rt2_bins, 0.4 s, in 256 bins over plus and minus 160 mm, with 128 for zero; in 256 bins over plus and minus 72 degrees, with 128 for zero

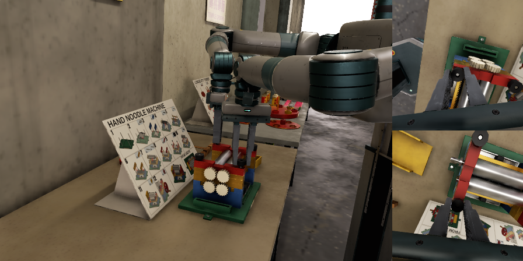R 526 -113 161, 0 0 -100, 36 93 0, 25. L 502 101 161, 0 0 -100, 99 -14 0, 26. Base. Camera 778 923 483, -16 -95 -27, -99 15 5

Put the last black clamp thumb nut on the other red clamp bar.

0 128 128 128 128 128 48 255 128 128 128 128 128 45 254 128 128 128
